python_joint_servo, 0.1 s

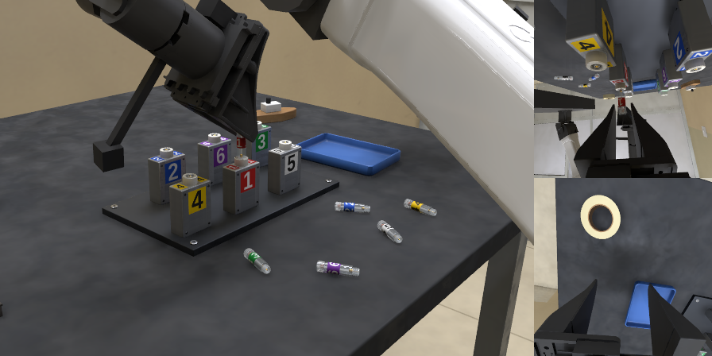R joints 0 26 95 58 90 0, 397 -301 79, 2 0 -100, 1 100 0, 75. L joints 21 61 39 73 36 -82, 506 6 99, -22 -79 -58, 96 -28 1, 23. Camera 132 534 295, 50 -78 -36, -84 -55 2
right.servo_j([-0.005, 0.449, 1.657, 1.013, 1.568, 0.000])
right.gripper.move(0.075)
left.servo_j([0.368, 1.060, 0.683, 1.272, 0.620, -1.423])
left.gripper.move(0.023)

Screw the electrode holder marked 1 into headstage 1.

left.servo_j([0.368, 1.059, 0.696, 1.265, 0.620, -1.423])
